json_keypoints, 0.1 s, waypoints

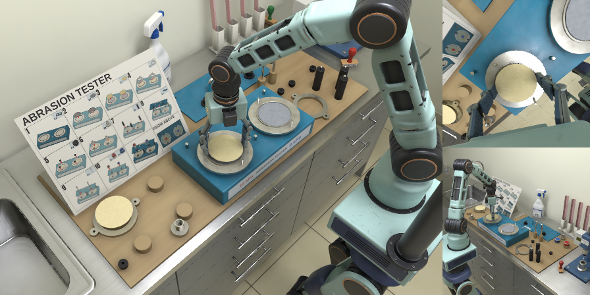R 438 192 121, 0 -1 -100, -51 -86 1, 99. Base. Camera -84 734 1002, 45 -46 -76, -70 -71 1
{"arm": {"points": [438.8, 192.6, 241.3, 468.2, 243.2, 120.8, 408.2, 140.7, 121.7]}, "base": [0.0, 0.0, 0.000]}

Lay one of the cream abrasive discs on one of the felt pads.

{"arm": {"points": [438.7, 192.6, 239.2, 467.8, 242.4, 118.9, 408.7, 141.5, 119.6]}, "base": [-0.1, 0.1, 0.000]}
